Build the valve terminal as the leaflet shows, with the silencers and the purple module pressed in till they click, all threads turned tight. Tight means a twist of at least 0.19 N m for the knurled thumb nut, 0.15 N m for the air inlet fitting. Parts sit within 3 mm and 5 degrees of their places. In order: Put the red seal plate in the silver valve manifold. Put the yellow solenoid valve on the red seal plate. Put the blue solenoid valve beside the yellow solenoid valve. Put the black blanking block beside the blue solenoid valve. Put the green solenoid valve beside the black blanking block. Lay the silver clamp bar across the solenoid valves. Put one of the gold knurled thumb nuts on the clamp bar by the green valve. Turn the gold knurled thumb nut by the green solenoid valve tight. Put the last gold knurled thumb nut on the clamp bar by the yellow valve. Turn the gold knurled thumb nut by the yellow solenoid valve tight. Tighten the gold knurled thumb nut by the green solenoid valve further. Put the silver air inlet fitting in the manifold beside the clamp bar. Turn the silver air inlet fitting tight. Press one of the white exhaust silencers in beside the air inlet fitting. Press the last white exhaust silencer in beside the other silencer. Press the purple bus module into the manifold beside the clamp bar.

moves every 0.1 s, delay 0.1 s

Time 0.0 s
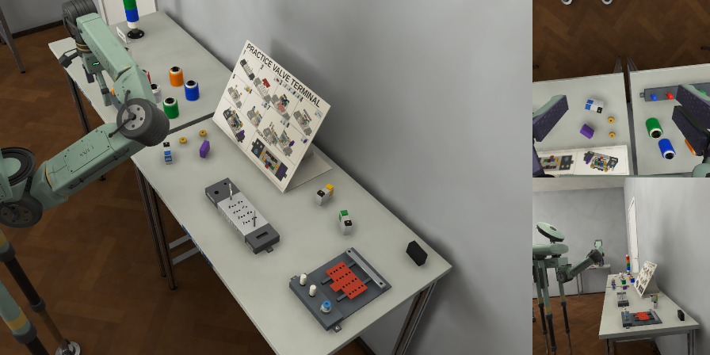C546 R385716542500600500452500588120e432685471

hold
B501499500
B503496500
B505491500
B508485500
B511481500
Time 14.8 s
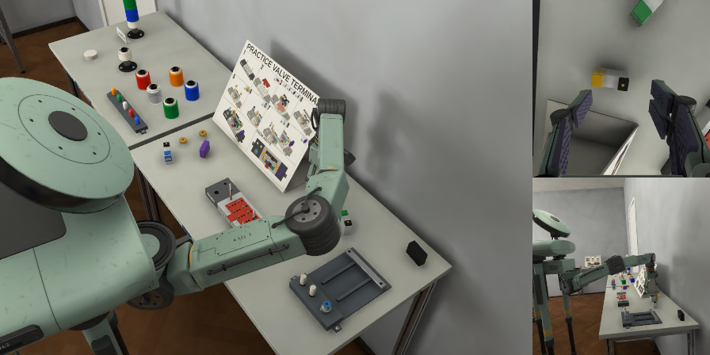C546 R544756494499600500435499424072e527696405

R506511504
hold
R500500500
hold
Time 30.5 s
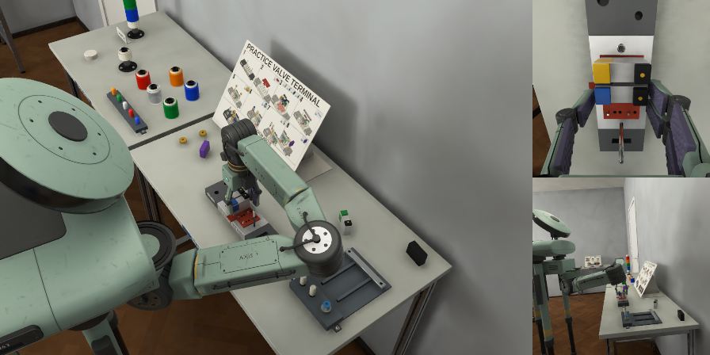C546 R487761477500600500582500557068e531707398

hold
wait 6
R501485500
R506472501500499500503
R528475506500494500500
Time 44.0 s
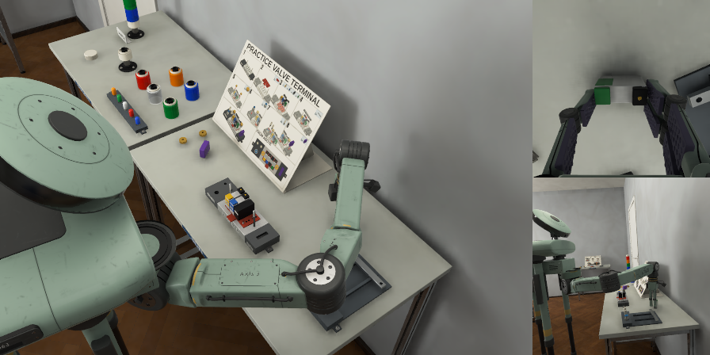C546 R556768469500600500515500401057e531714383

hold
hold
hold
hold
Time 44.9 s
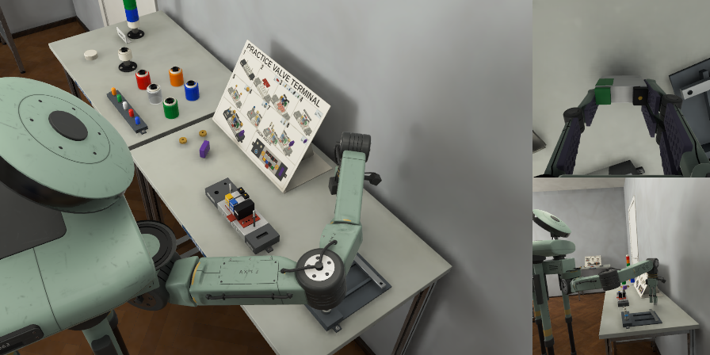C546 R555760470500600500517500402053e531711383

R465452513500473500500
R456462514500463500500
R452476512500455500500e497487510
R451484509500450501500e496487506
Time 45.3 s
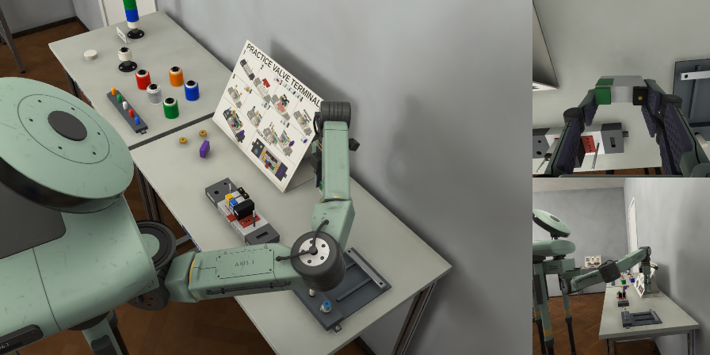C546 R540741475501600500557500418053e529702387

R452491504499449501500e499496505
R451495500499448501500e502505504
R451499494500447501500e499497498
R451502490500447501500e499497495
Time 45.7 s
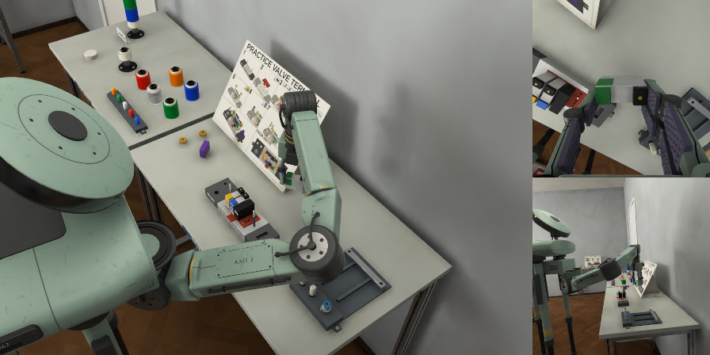C546 R520738476501600500597499477053e528699389

R450508484500450501500
R452518482500455501500e502509494
R460531482499466501500e501506490
R472538485499479501500e502510492
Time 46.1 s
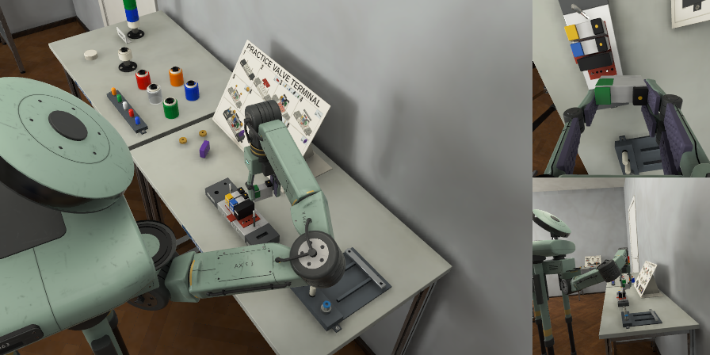C546 R500743470501600500589499545053e529700387

R484538491500489501500
R494529496
R498516499
hold
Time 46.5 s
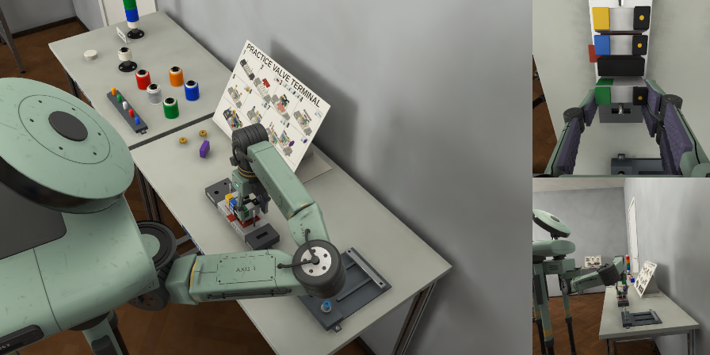C546 R494757467500600500582500557053e530705385

R500500500500500500500
hold
R500500500
R500501500
R500503500500501500500
R500504500
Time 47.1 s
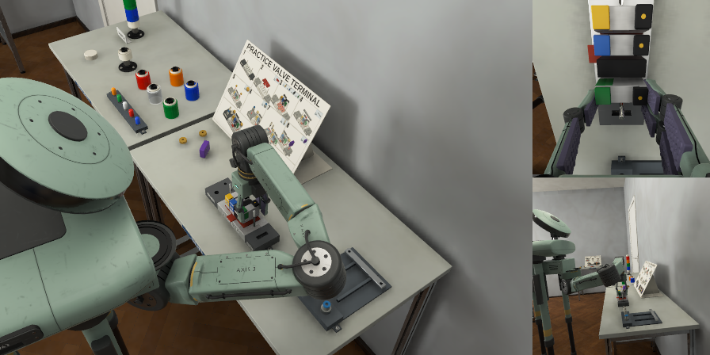C546 R494757467500600500582500557053e530706385

R500505500
R500505500
R500504500
R500504500
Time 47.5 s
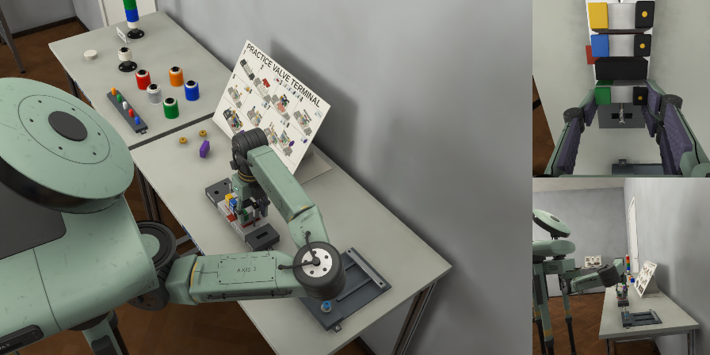C546 R494760467500600500583500556053e530706385

R500504500
R500503500
hold
hold
R500501500500500500515
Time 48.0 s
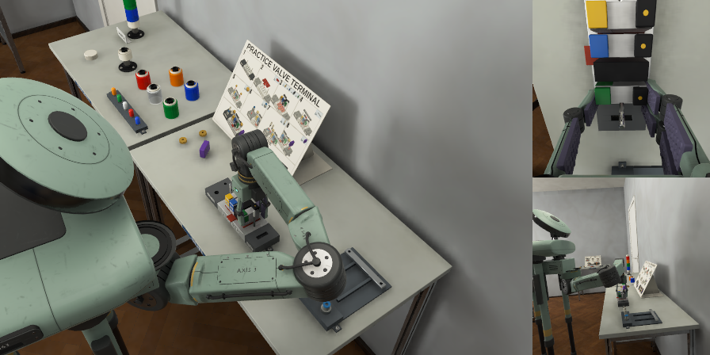C546 R494761467500600500583500556053e530707385

hold
hold
hold
hold
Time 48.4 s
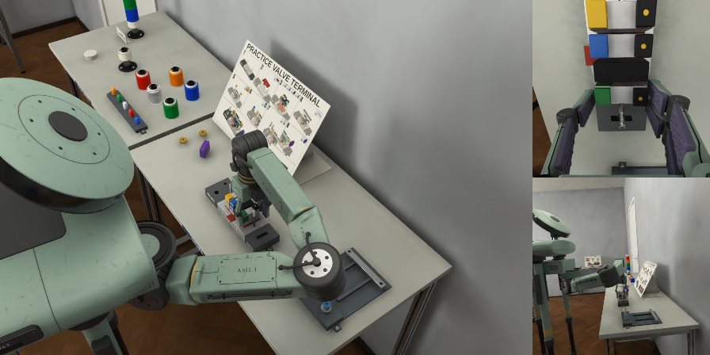C546 R494761467500600500583500556068e530707385

hold
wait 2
R501487500
R503472499500500500464
R516462493
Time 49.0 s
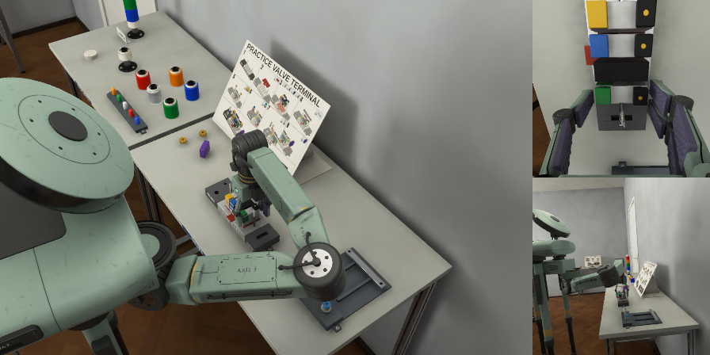C546 R494759467500600500583500556068e530706385

R531462486
R545472481e493494469
R554483477e489490464
R558493475e490496466
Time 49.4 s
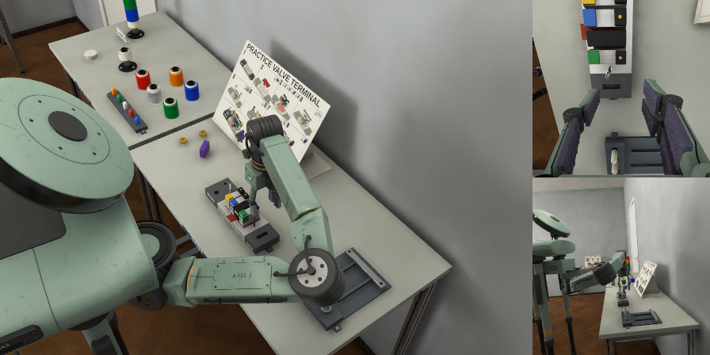C546 R505745462500600501583500556050e527702376

R558498475500499500500e491501471
R559501475e489495474
R558502475e490494480
R557505475e495504485
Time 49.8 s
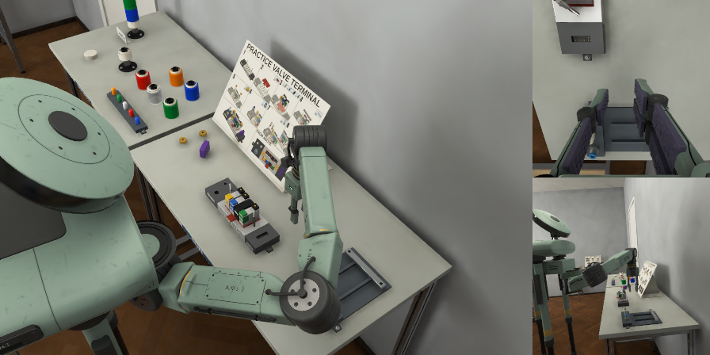C546 R529743452499600501582501557032e523701363

R558510475
R556517476
R552524478
R541532482
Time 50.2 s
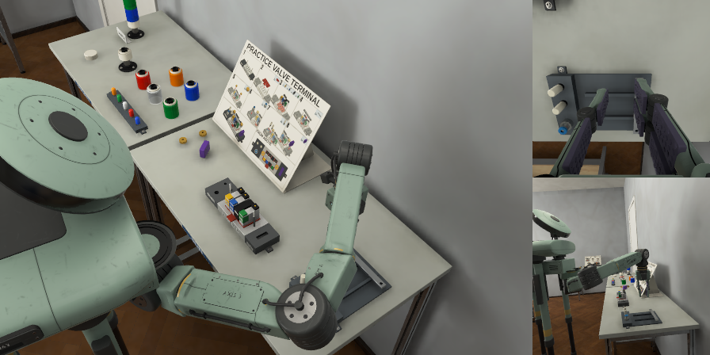C546 R552747441499600501582501557032e522704358

R529536488
R516533494
R507525498
R501514500
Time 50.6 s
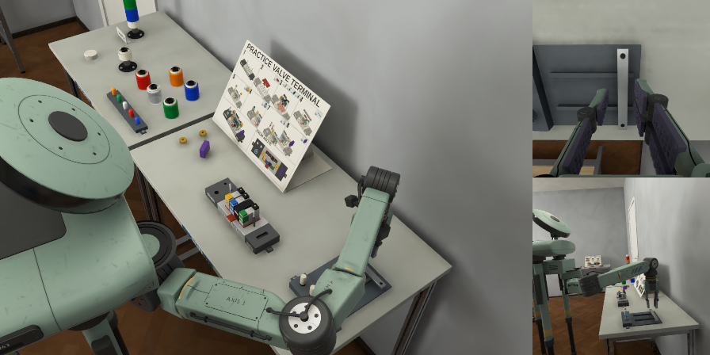C546 R566760435499600500582501557032e523712357

hold
hold
hold
R500506500
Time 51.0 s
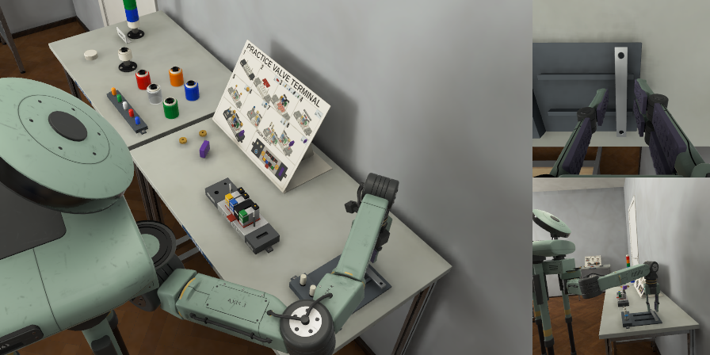C546 R566764435500600500582500557032e523713356

R500511500500499500490
R500513500
R500509500
R500505500
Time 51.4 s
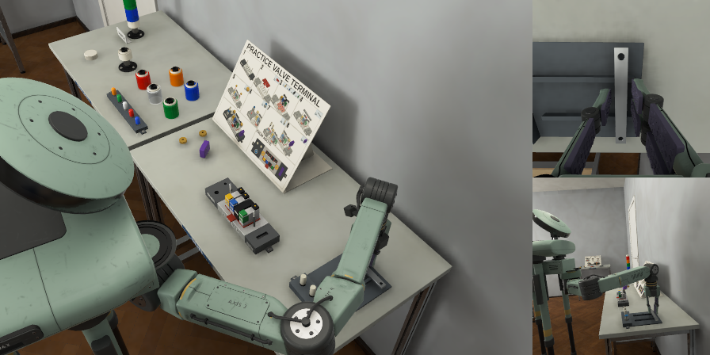C546 R566768435500600500582500558023e523715356

hold
hold
R500500500500500500485
hold
hold
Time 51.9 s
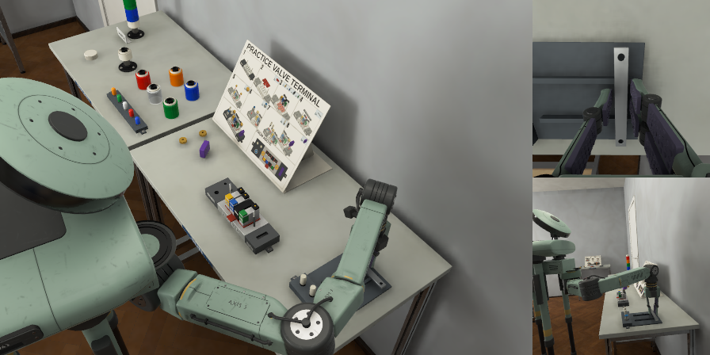C546 R566768435500600500582500558022e523716356

hold
hold
hold
hold
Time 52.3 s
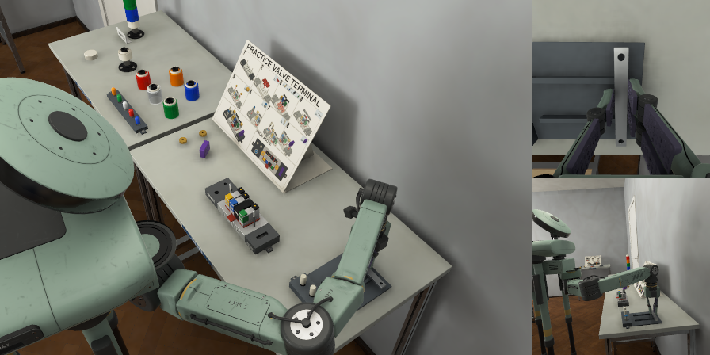C546 R566768435500600500582500558016e523716356

hold
R499486500500501500500
R497470501500502500500
R490454505500507500500
R481448510499514500500
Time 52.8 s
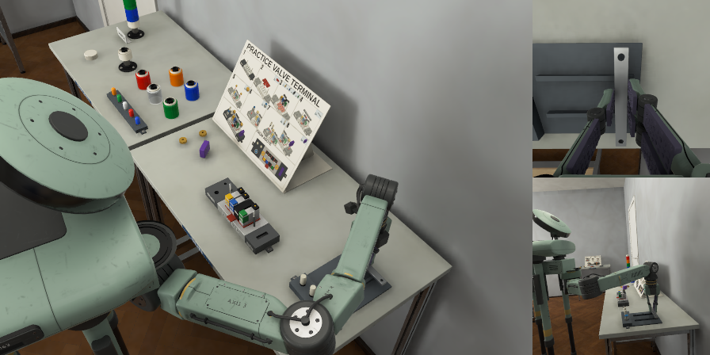C546 R566763435500600500583500556016e523713356

R470450516499525500500
R462459519500535500500
R460471520500542501500
R459478520500548501500
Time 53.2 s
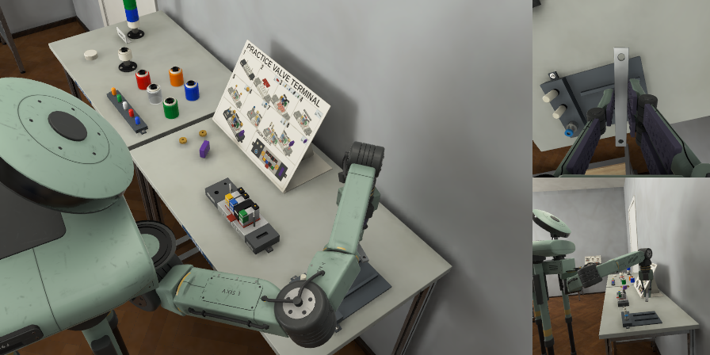C546 R554743441501600500596499527016e521700359

R461486520500550501500e493475508
R461489519500552500500e497485509
R463491518501551500500e501494510
R464493518501552501500e503497512
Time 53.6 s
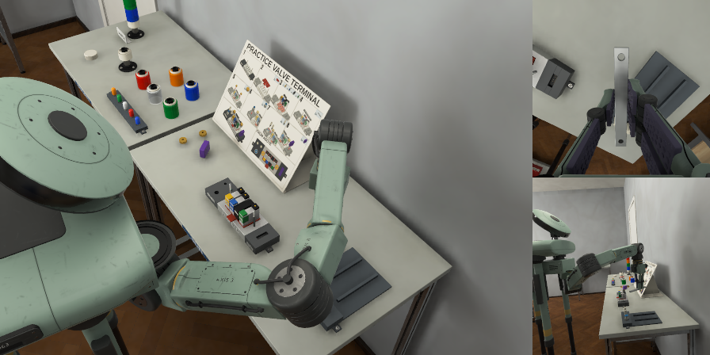C546 R538736449501600499591499458016e518689363

R464495518501552501500e504497514
R464497518500553501500e506500518
R464498518500552500500e503495517
R463498519500553500500e504496520
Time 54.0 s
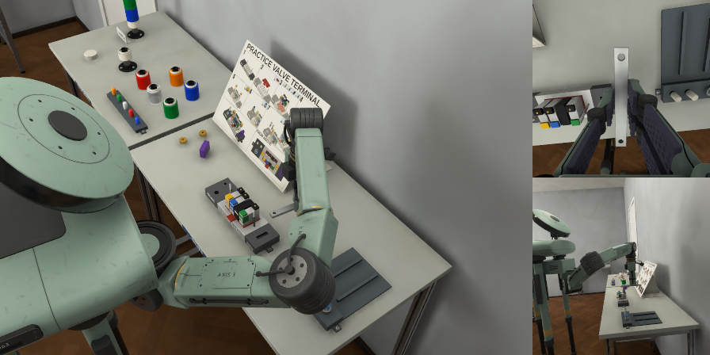C546 R523733457500600500538500407016e520688368

R461499519500552500500e505497523
R460501520500551501500e506500525
R458505521500550501500e507503529
R456510522500548500500e503496530
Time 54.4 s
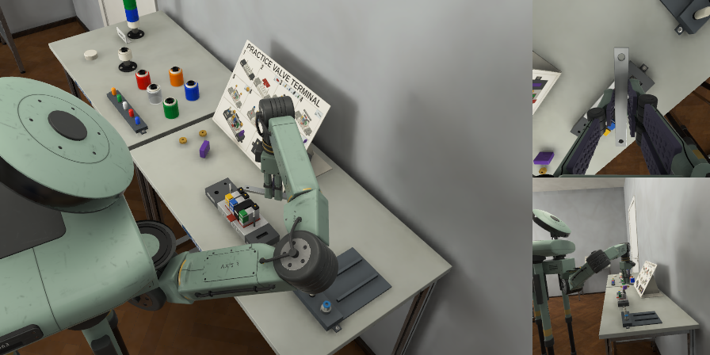C546 R507733465500600500466500406016e522686377

R461520519500538500500e504500528
R468528516501528500500e506507525
R481529510501515501500
R492525504501506501500e502504504
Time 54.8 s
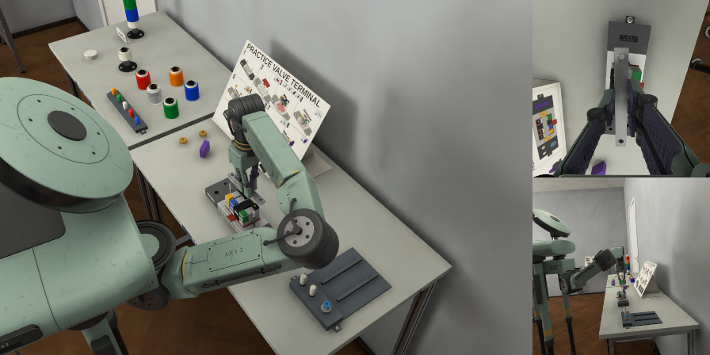C546 R491741473501600499422500438016e523687390

R499514501e499499499
hold
R500500500
hold
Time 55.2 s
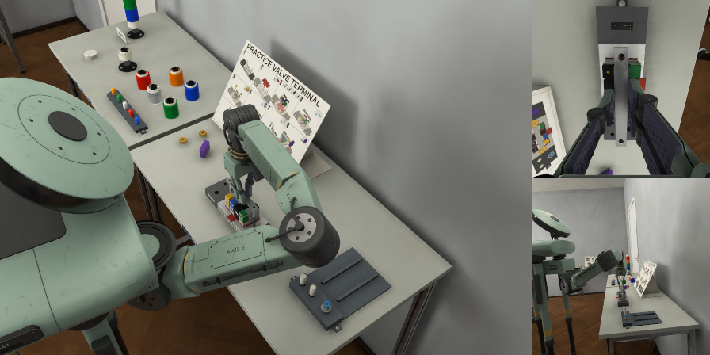C546 R489748474500600500418500442016e524688391

hold
R500501500
R500503500
R500504500
R500505500
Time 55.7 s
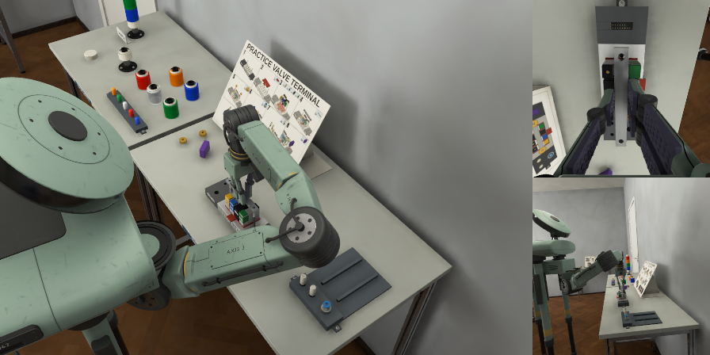C546 R489748474500600500418500442016e524688391

R500505500
R500505500
R500505500e499497500
R500505500
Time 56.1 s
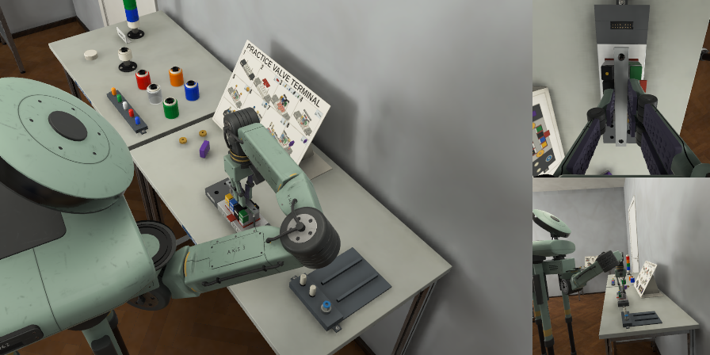C546 R489750474500600500418500442016e524689391

R500505500
R500505500
R500505500
R500505500e498498500
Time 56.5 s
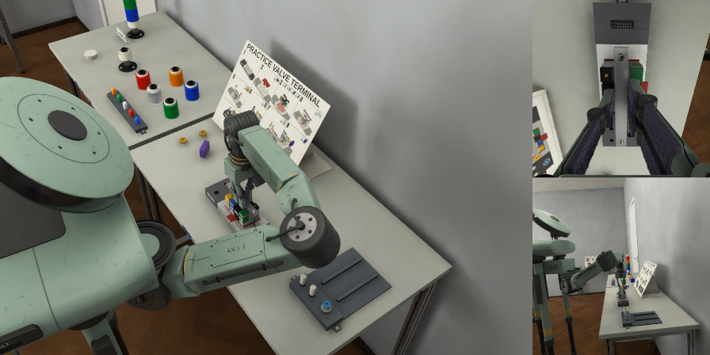C546 R489752474500600500418500442016e524688391

R500505500e498497500
R500504500e499498500
R500503500
hold
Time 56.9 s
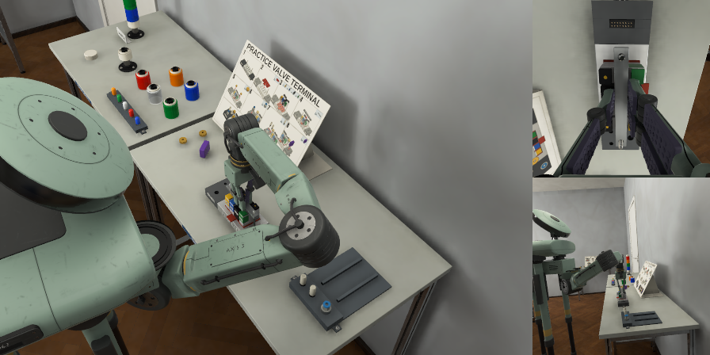C546 R489754474500600500419500442016e524687391

hold
R500500500
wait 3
R500500500500500500510
R500500500500500500509
hold
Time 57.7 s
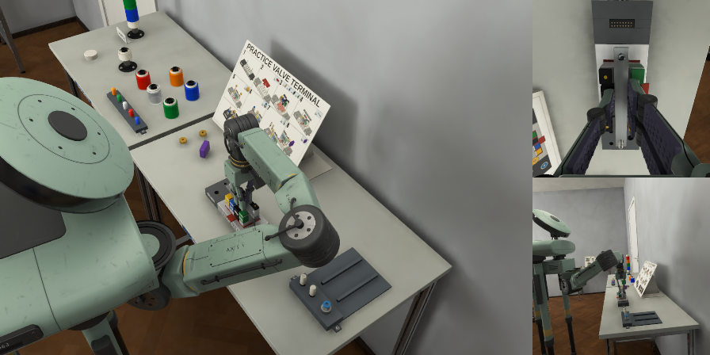C546 R489754474500600500419500442016e524687391

hold
R500501500
hold
hold
R500487501e500500501
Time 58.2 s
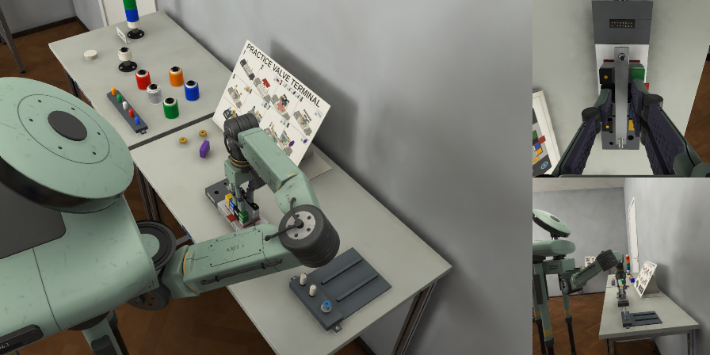C546 R489754474500600500419500442025e524687391

R497474504500498500517e502503506
R486476521500486500500e502505529
R473486540500472500500e499506554
R467495551499461500500e495507567
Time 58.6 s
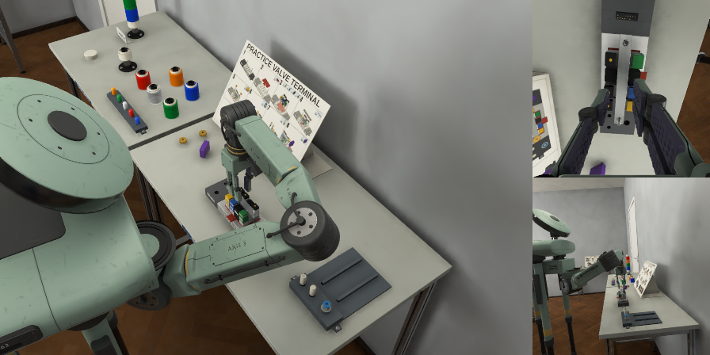C546 R485746480500600500427500432033e524688395

R468498550500456500500e492511565
R468500548501452500500e489515562
R470500545501451500500e486516556
R470501544501449500500e482516554
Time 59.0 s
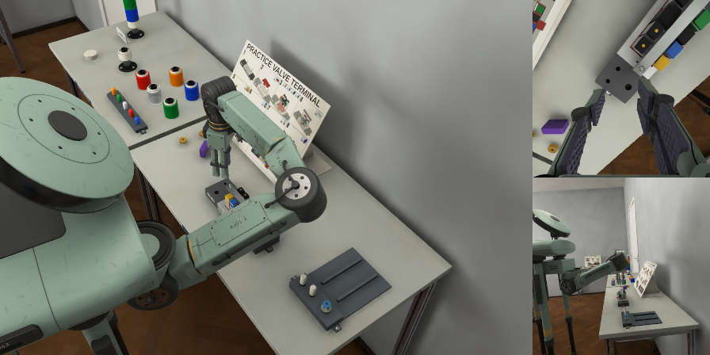C546 R472745500500600499482499402042e522692422

R471500544501448500500e479515550
R473500542501449500500
R473500542501449500500
R472502543501449500500
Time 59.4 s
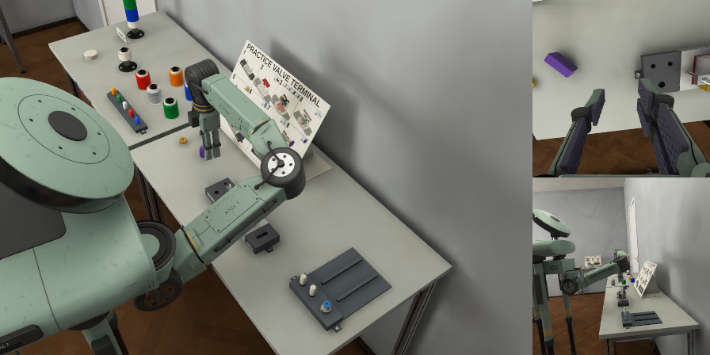C546 R460745519500600499554499416042e513699444

R472503543501450500500
R471506545501451500500
R471509546501452500500
R470515547501455500500
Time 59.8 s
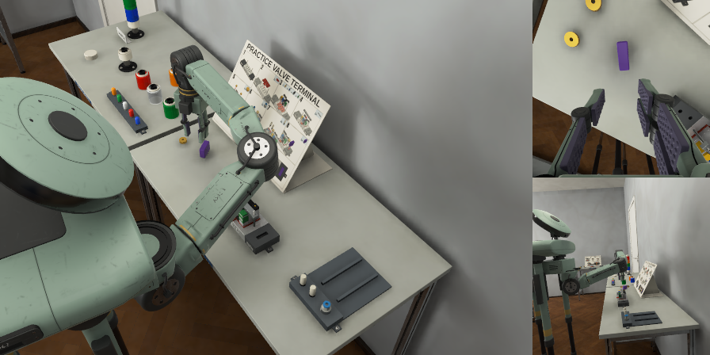C546 R448747537500600498596500472042e499703462

R470521546502460501500
R474531540502469500500
R481538531502480500500
R489536519502489500500
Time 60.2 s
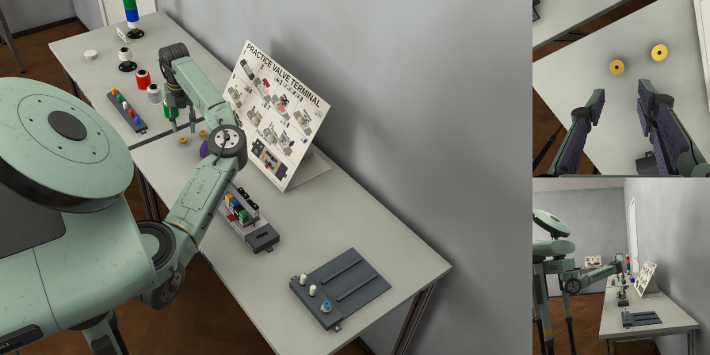C546 R437757554500600498597500523042e480709475

R496529509
R500515502
R501505500
hold
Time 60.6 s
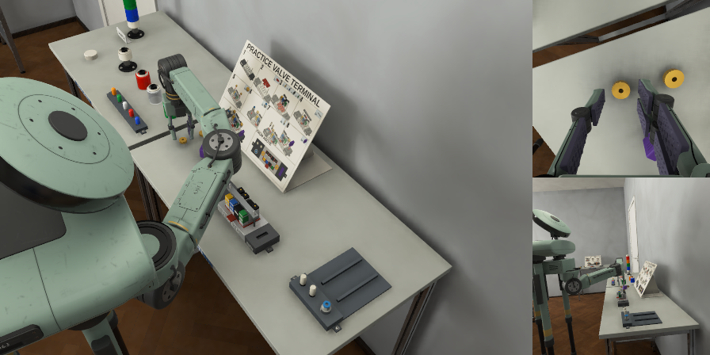C546 R435767558500600500596500530042e476715478

R500500500500500500500
hold
R500501500
R500507501
R499513501500500500489
R499514501
